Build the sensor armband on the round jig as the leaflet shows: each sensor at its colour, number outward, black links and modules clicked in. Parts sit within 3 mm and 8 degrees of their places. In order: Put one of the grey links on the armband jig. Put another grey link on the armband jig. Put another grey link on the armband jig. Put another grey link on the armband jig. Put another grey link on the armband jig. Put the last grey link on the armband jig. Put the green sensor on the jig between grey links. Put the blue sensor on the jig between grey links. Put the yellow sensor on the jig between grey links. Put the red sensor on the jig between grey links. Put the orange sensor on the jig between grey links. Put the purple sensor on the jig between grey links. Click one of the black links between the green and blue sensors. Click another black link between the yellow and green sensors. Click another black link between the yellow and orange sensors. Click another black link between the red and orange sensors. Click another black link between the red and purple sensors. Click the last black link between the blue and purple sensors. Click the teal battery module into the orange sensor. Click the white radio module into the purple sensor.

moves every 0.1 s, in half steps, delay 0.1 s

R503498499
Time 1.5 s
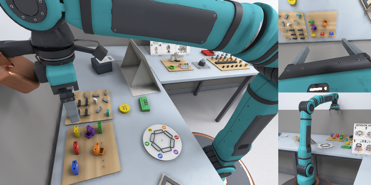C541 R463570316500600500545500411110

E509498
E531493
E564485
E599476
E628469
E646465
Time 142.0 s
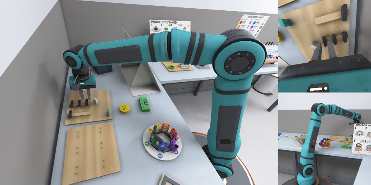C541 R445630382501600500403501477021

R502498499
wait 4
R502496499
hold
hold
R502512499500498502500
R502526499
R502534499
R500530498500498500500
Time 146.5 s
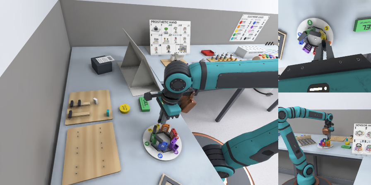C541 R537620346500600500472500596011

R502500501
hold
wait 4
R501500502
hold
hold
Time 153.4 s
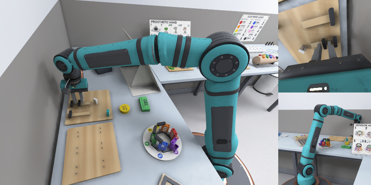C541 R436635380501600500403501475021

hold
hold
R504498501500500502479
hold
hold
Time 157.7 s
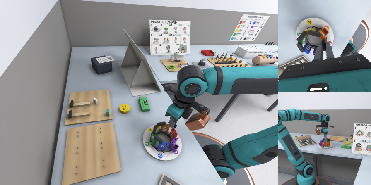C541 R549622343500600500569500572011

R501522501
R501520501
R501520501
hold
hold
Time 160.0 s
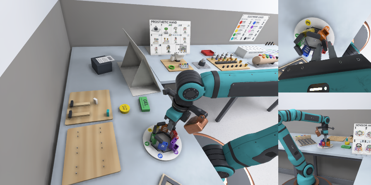C541 R549625343500600500569500572021

R463458511500504500500
R426476521500510500500
R389490532500516500500
R363498539500518500500
R350500542500520500500
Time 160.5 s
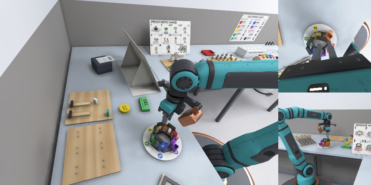C541 R539617346500600500573500569021

R348498544500520500500
R349498545502520501500
R350498544502520501500
R351500543502520501500
R348498543500520500500
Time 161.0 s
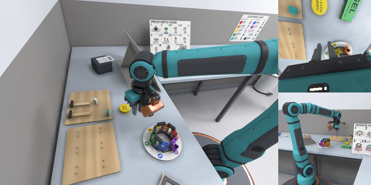C541 R507618355501600500582499557021

R348498542501520503500
R349498543501520503500
R352498542501520503500
R350498542501520503500
R350500541500520500500
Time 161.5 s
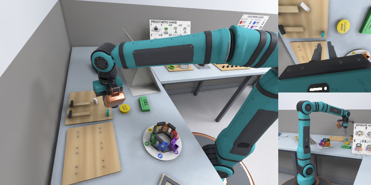C541 R474618364501600500589499545021

R354502540502518501500
R356508541499518502500
R365518537501518503500
R374528535499518502500
R398544529501514503500
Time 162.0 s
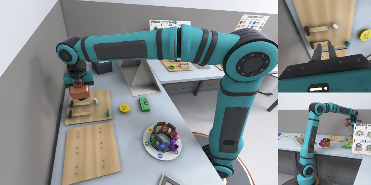C541 R443619373501600500595499532021

R423552520501510502500
R457548513
R482534504
R498518501
R502508499
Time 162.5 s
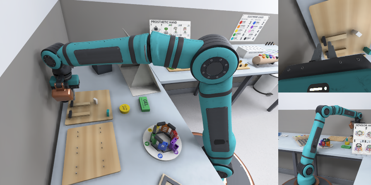C541 R427630378500600500597500525021

R500502498500500500500
hold
hold
hold
R504496501
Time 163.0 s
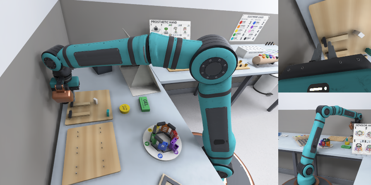C541 R427631377500600500597500525021

hold
hold
R502496499
R504494499
hold
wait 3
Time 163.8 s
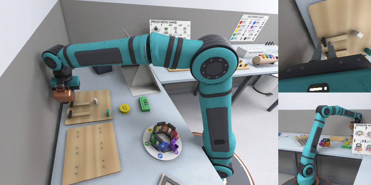C541 R428630378500600500597500525021

R502514499
R502528499
R502536500
R502528500
R502516500
R502508499
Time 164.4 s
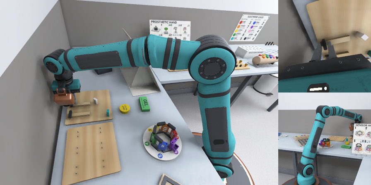C541 R427636378500600500597500525021

hold
R502498499500500500479
hold
hold
hold
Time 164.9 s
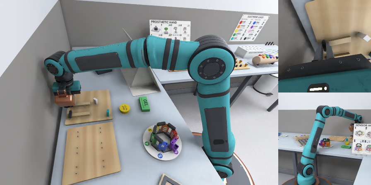C541 R428637378501600500597499525011

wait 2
R502492499
R502470499
R507444498
R527418490500502502500
R554406481500506500500
R586412468500510500500
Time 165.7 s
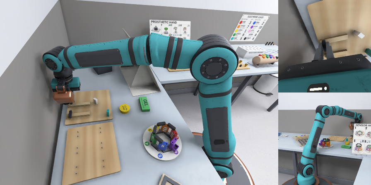C541 R428630377500600500597500525011

R610428461500512500500
R629454453500514500500
R641470451500516500500
R648482448500516500500
R650490447498516498500
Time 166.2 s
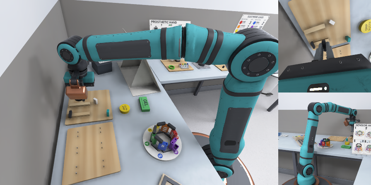C541 R450617369500600500599500516011

R651494446498516498500
R651498445498518498500
R652498443500518500500
R654498444500518500500
R652496445500516500500
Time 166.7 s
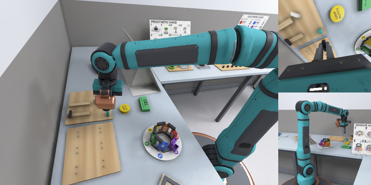C541 R482616358500600500600500503011

R652496445500516498500
R651496446500516498500
R652498446498518498500
R651498447498518500500
R648500447498518500500
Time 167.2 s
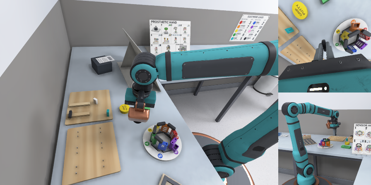C541 R517616345500600500599500490011

R643502447500516500500
R636506450500514498500
R621512457500512498500
R601518465498512498500
R567520478
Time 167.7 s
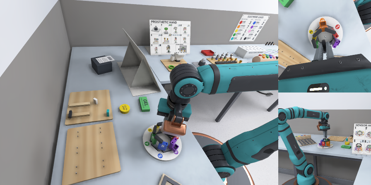C541 R543617336500600501598500480011

R536518488
R515514494
hold
hold
hold
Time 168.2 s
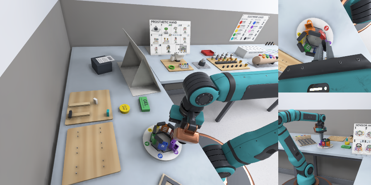C541 R552621332500600500597500476011

hold
hold
R498500500
R498502500
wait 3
R500506502
R500514502500502502500
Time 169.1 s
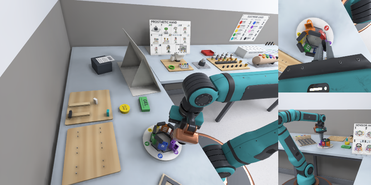C541 R552621332500600500597500476011

R500522502
R500522500
R500520500500500500500
R500518500
hold
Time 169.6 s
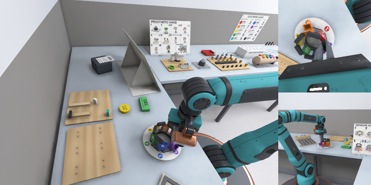C541 R552625332500600500597500476011

hold
R500500500
R500494500
R500492500
hold
hold
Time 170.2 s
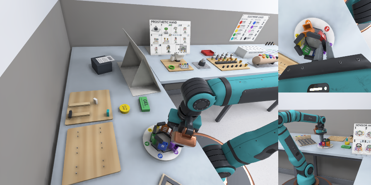C541 R552625332500600500597500476011

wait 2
R500500502
R500504502
hold
R500504500500500500515
R500500500500500500510
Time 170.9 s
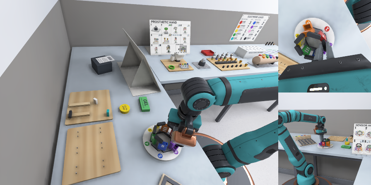C541 R552626333500600500597500476011

hold
hold
R502494500
R502476500
R498456500
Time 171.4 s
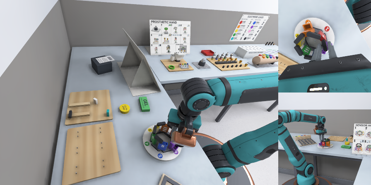C541 R552625332500600500597500476021

R479450507500498500500
R452460512500494500500
R409478523500488500500
R371490529500484500500
R346496536500482500500
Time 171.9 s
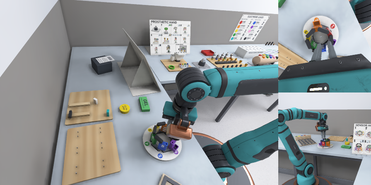C541 R542618335500600500598500480021

R339500539500482500500
R336500540500480500500
R338500541502480500500
R335498538502480502500
R337498539502480502500
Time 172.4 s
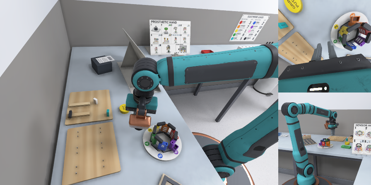C541 R508618343501600500600499494021

R338498538500480502500
R339498538500480502500
R338500539500482502500
R338498538500482502500
R339502538500480502500
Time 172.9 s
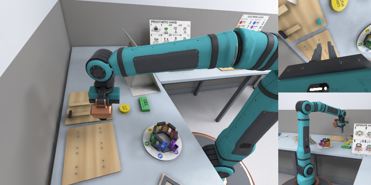C541 R473618351500600500600500508021

R344506536500480502500
R351516535502482502500
R360526531502484500500
R384542526502486500500
R410554521500488502500
